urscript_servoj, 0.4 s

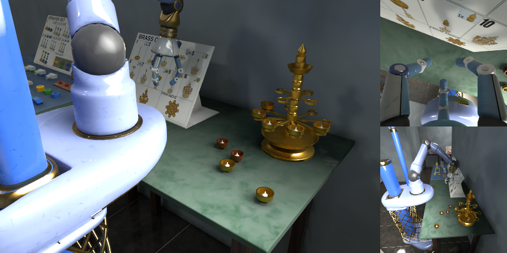R joints -58 38 -50 111 44 58 91, 431 166 160, -14 10 -99, -29 -95 -6, 55, tips 0 -36 146, 31 18 146, -31 18 147. Torso joints 589. Base. Camera -351 -556 500, 71 55 -44, 61 -79 0
servoj([-1.0107, 0.6686, -0.8704, 1.9430, 0.7606, 1.0134, 1.5880])
rq_move(156)
set_thumb([0.000, -0.036, 0.146])
set_index([0.031, 0.018, 0.146])
set_middle([-0.031, 0.018, 0.147])
set_torso([0.589])
set_base([0.000, 0.000, 0.0000])

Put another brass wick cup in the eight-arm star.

servoj([-1.0748, 0.7549, -0.7142, 1.7155, 0.5868, 1.0667, 1.2324])
rq_move(155)
set_index([0.030, 0.018, 0.146])
set_middle([-0.032, 0.018, 0.146])
set_torso([0.588])
set_base([0.000, 0.000, 0.0001])
